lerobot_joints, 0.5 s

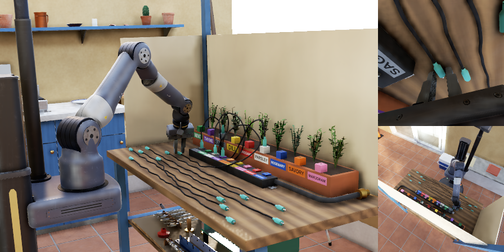R joints -26 54 70 22 46 112, 560 310 22, 7 33 -94, -98 18 0, 21. Torso joints 492. Base. Camera -290 -1504 505, 44 88 -19, 89 -45 -4
{"j1.pos": -25.8, "j2.pos": 54.0, "j3.pos": 70.1, "j4.pos": 22.4, "j5.pos": 45.8, "j6.pos": 111.8, "grip.pos": 19, "t1.pos": 491.7, "forward.pos": 0.0, "left.pos": 0.0, "turn_left.pos": 0.0}

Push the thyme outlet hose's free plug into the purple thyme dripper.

{"j1.pos": -20.2, "j2.pos": 53.1, "j3.pos": 78.7, "j4.pos": 51.2, "j5.pos": 40.0, "j6.pos": 82.8, "grip.pos": 19, "t1.pos": 491.7, "forward.pos": 0.0, "left.pos": 0.0, "turn_left.pos": 0.0}
